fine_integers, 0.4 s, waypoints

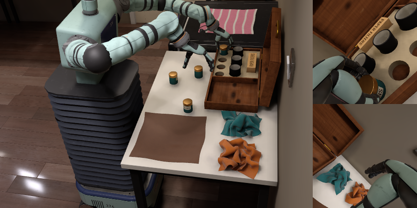R 524 -198 296, 0 0 -100, 100 0 0, 81, tips 13 -10 103, 18 89 104, 3 90 105. L 562 329 62, 0 0 -100, -100 -1 0, 34, tips 13 -15 105, 18 -61 105, 3 -62 105. Base. Camera 738 -1367 1087, -25 74 -62, 97 24 -10
52367,-19839,29591,-22218,-22196,28,8060,1259,-1032,10331,1784,8896,10429,338,8961,10529,56166,32861,6191,-22372,22044,15,3411,1299,-1491,10452,1815,-6116,10527,346,-6209,10518,0,0,0

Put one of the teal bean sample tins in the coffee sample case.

52379,-19859,29579,-22221,-22199,33,8060,1258,-1031,10331,1784,8896,10429,337,8961,10529,56155,32880,5272,-22356,22034,24,1928,1405,-3173,10133,1720,-5106,10322,311,-5575,10409,1,5,-3
